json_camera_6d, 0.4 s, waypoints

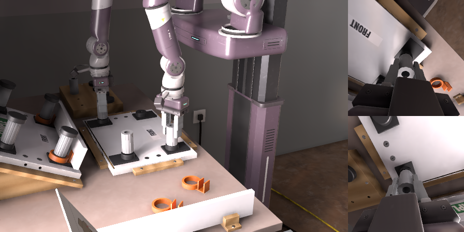R -261 -34 1542, 0 92 40, 25 38 -89, 36. L -5 50 1357, -1 92 40, 80 25 -55, 35. Base. Camera 671, 1 -92 -40
{"right": {"position": [-0.261, -0.034, 1.542], "rotation": [0.967, -0.103, 0.233, 0.255, 0.383, -0.888], "gripper": 0.036}, "left": {"position": [-0.005, 0.050, 1.357], "rotation": [0.606, -0.314, 0.731, 0.796, 0.249, -0.552], "gripper": 0.035}, "base": [0.000, 0.000, 0.000]}

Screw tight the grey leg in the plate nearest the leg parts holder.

{"right": {"position": [-0.261, -0.034, 1.541], "rotation": [0.847, 0.204, -0.490, -0.531, 0.340, -0.776], "gripper": 0.000}, "left": {"position": [-0.005, 0.050, 1.356], "rotation": [0.529, -0.337, 0.778, 0.848, 0.218, -0.482], "gripper": 0.047}, "base": [0.000, 0.000, 0.000]}
